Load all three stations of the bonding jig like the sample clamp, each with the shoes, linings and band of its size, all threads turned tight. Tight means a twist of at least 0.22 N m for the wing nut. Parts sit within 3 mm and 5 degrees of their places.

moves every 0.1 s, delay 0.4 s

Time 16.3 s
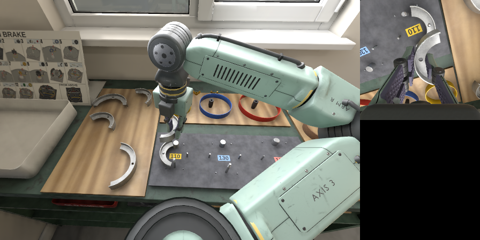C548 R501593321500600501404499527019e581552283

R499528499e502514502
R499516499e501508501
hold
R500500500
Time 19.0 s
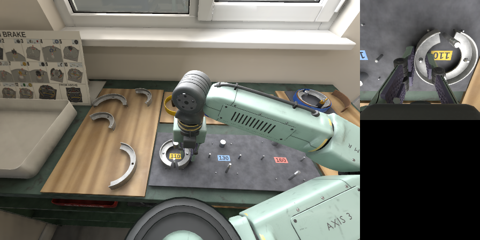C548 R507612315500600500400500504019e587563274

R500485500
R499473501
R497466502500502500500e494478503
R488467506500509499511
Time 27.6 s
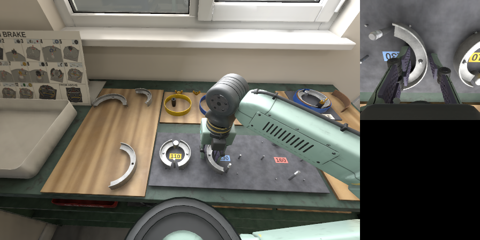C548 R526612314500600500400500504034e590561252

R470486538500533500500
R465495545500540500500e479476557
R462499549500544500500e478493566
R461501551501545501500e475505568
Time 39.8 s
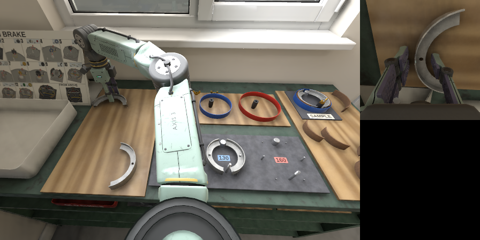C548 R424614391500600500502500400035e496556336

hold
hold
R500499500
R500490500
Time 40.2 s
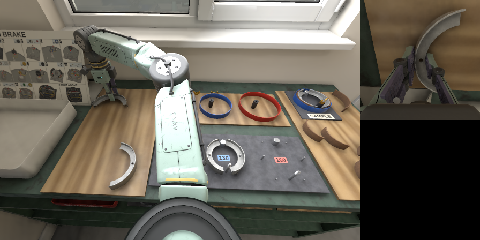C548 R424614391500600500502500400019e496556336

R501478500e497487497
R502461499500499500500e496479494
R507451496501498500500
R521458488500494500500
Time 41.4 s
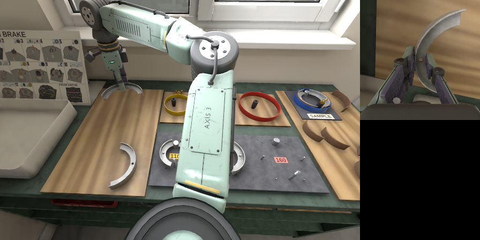C548 R447592379500600501525502403019e519542330

R557501469499483499500e552507465
R558501468498482500500e550511462
R558500468498482500500e548513459
R557500469499483500500e543514456
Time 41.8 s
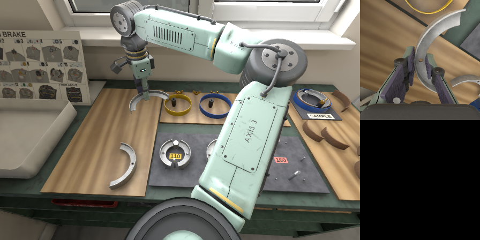C548 R474592364500600501552501415019e550542316

R558501468499483499500
R559501468499482499500e537515447
R558501468499482499500e531506441
R558500468499483500500e525502437
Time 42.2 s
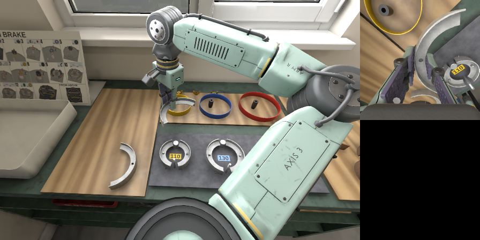C548 R498592351499600501572501430019e571547298

R558500469499483500500e520502435
R557500469499483500500e512497434
R558501468499482499500e507497434
R557500469500482499500e502499437
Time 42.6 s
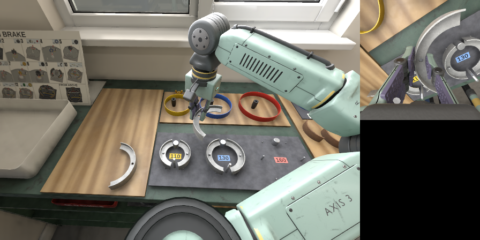C548 R523592337500600501587501451019e584551273

R557501470500483500500e497498439
R552504472499485500500e495501448
R548510475499486499500e496509460
R532520484500491499500
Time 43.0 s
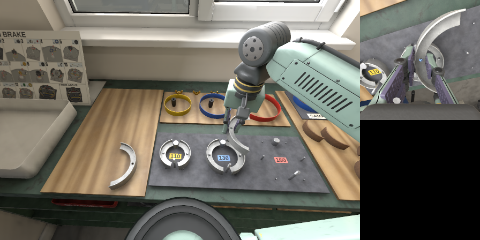C548 R547593324500600501597500475019e588551245

R517529492500495499500
R508532498
R504528500
R501517500
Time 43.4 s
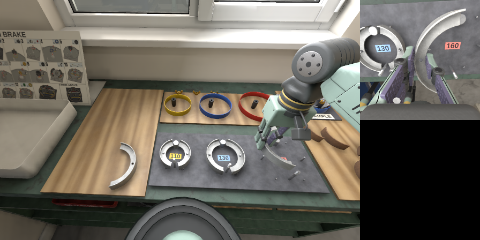C548 R566597313499600500600501493019e587555227

R500506500e500501497
hold
hold
hold
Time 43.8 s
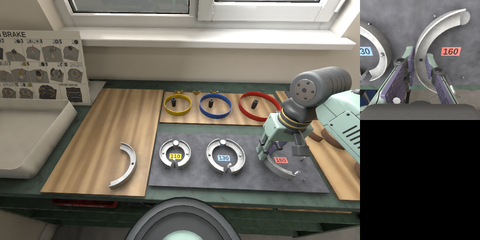C548 R568608313500600500600500495019e588562226

R500502501
R500504501500501500500
R500505501
R500504500
R500505500
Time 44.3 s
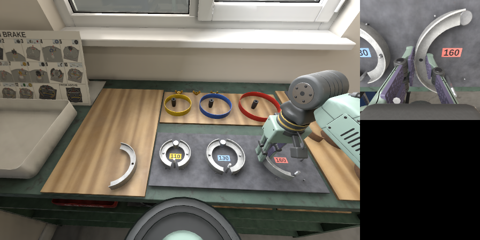C548 R569608313500600500600500495019e588562226

R500505500
R500505500
R499504500
R499503500
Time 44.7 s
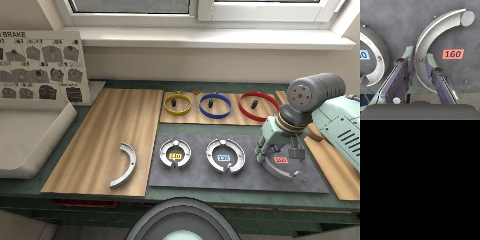C548 R569610313500600500600500494019e588562226

R500501500
hold
hold
R500501500500500500510
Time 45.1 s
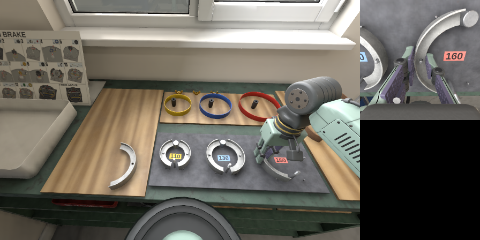C548 R568613313500600500600500494019e588564226

hold
hold
hold
R500493500
R500481500
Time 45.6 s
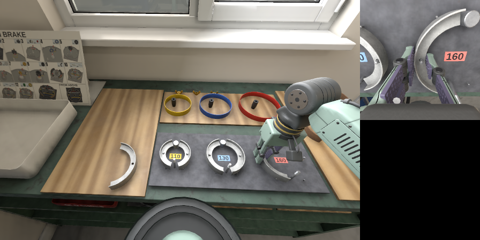C548 R568613313500600500600500494026e588564226

R499470499e497483502
R496463499e495475502
R483466499500500500511e493469503
R462479499e495475507
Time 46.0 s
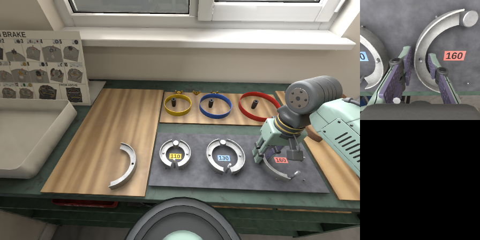C548 R568609313500600500600500494029e588562226

R446490498500499500500e497480513
R440497497e498483519
R436500497500498501500e498482525
R434501497
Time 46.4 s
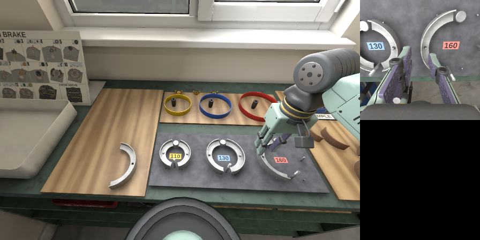C548 R560596313500600500600500495035e586551227

R434501497e501492544
R435501497500499501500e502500556
R435501497500498501500e497498563
R433500497e490497572
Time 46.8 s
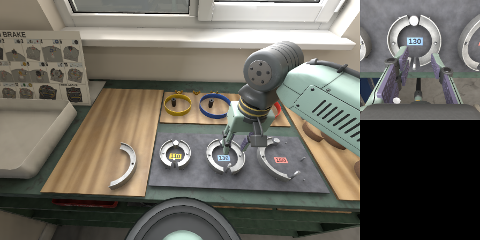C548 R534595311501600500600499497040e585543237

R434500497500499501500e483501580
R433500497e474507588
R434501497500499501500e463509587
R434501497500498501500e453502578
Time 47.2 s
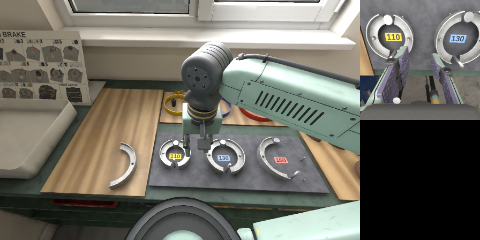C548 R506595310501600500600499498040e583541263

R440504497e450503566
R450511497500499502500e455506550
R464520498e467518539
R482526500e481523525
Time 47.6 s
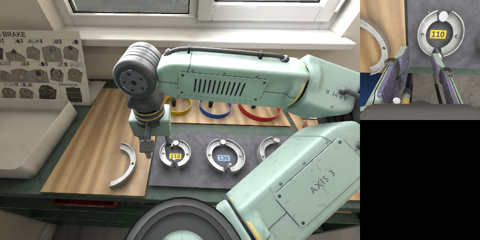C548 R478595309501600500600499500040e567542299

R494522500e493518512
R499511500
hold
R500500500500500500500
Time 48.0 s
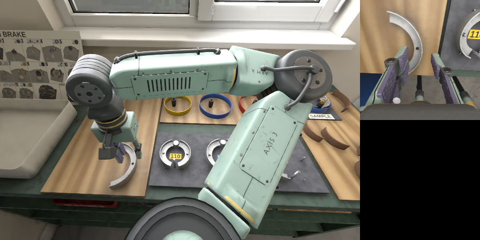C548 R463603308500600500600500501040e553547316

hold
hold
R500509501
R499517501
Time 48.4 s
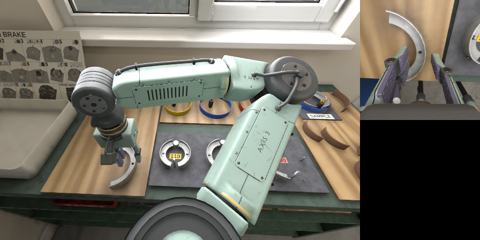C548 R463606308500600500600500501040e553549317

R499520500
R500517500500499500460
R501511500
hold
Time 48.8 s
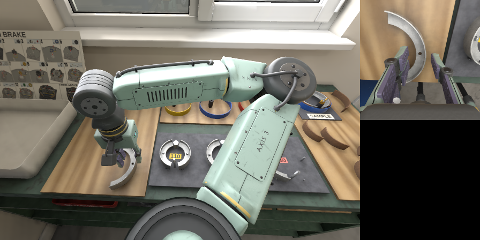C548 R463608308500600500600500501040e552550318

hold
hold
hold
hold
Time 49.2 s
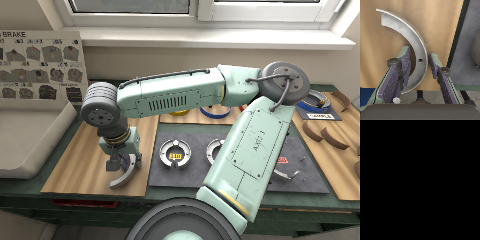C548 R463614308500600500600500502027e552553319

hold
R500498500
R500490500
R500480500
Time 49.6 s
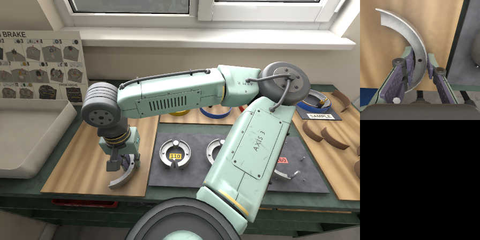C548 R463614308500600500600500502022e552553319

R501465500
R505454500
R519458500
R535470501500501500500
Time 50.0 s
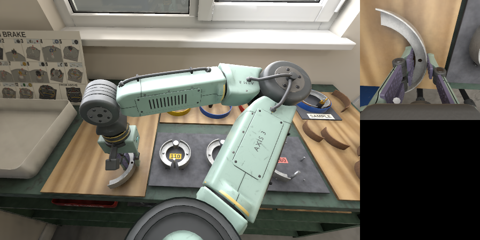C548 R463610308500600500600500502022e553551318

R550486502e545514463
R558496502499501499500e551510447
R562500501e550502431
R564501501500501499500e546498419
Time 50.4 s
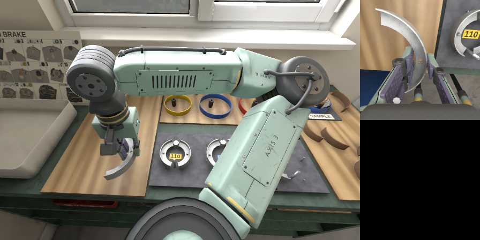C548 R470593308499600501600501501022e560549311

R562501501e535499419
R563500501500501499500e525500420
R563500501e515499423
R563500501e507496426
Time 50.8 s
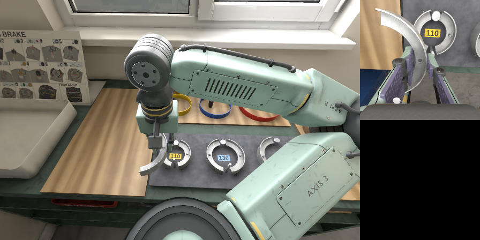C548 R496592309499600500600501500022e580552284

R562500502500501499500e501497436
R563500502e497498444
R563501502500501499500e492493451
R563500502500501499500e492495461
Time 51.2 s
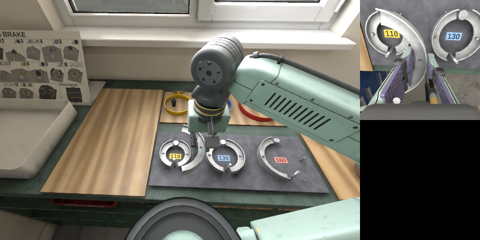C548 R522592309499600500600501499022e588552251

R562500502500501499500e494499471
R563501502e493495476
R563501501500501499500e495498483
R564500501e499505492
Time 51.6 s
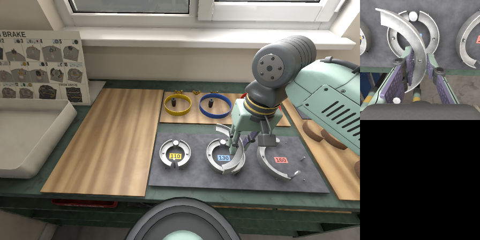C548 R548592310499600500600501498022e586551230

R565500502500501499500e502508498
R561502503e502505502
R555506502e500498503
R547512502500501498500e498492502
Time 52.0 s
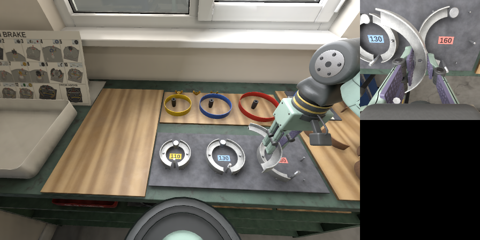C548 R575592310499600500600501497022e584552223

R530521501
R514530501
R503532501e503514497
R499527501500500500500e502510498
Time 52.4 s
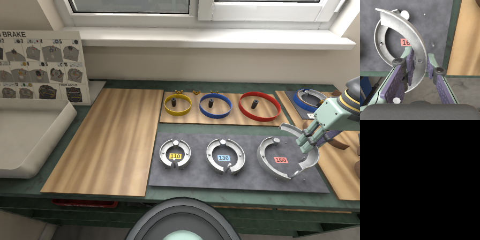C548 R598595311499600500600501496022e585551224

R498516500
R499506500
hold
hold
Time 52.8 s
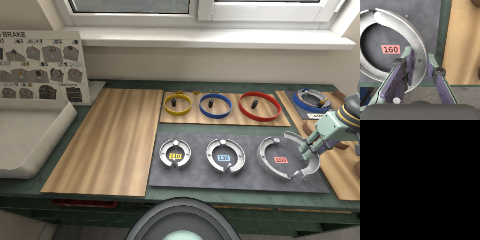C548 R601607311500600500600500495022e586556223

hold
R500502501500499500500
R500504501
R500506501500499500500
R500506500
R500505500
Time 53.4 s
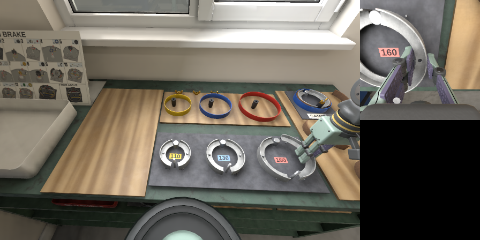C548 R601608311500600500600500495022e586557223

R500505500
R500506500
R500506500
hold
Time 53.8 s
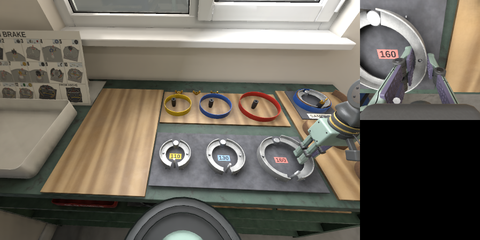C548 R601611311500600500600500497022e586558223

hold
R500501500500500500510
hold
hold
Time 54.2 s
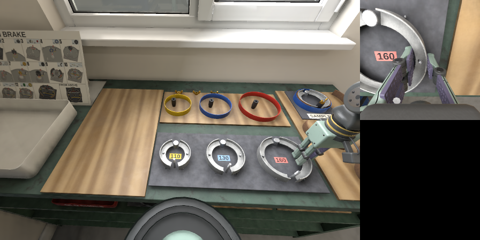C548 R601613311500600500600500497022e586560223

hold
hold
hold
R500498500
